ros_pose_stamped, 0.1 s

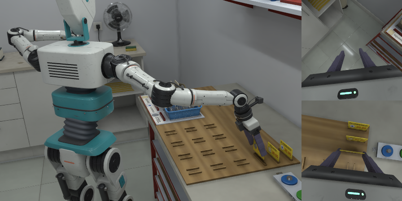R 124 -822 887, 23 -29 -93, -78 -62 0, 89. L 489 290 1040, 42 0 -91, 0 -100 0, 60. Base. Camera -1221 -1027 1665, 82 43 -38, 44 -90 -7
right_pose: {position: {x: 0.1241, y: -0.8224, z: 0.8869}, orientation: {x: 0.884, y: -0.427, z: 0.172, w: 0.083}}
right_gripper: {position: 0.0888}
left_pose: {position: {x: 0.4890, y: 0.2903, z: 1.0401}, orientation: {x: 0.977, y: 0.000, z: 0.215, w: 0.001}}
left_gripper: {position: 0.0604}
base: {forward: 0.0000, left: 0.0000, turn_left: 0.000}

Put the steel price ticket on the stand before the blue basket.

right_pose: {position: {x: 0.1556, y: -0.7916, z: 0.8979}, orientation: {x: 0.884, y: -0.427, z: 0.172, w: 0.083}}
right_gripper: {position: 0.0759}
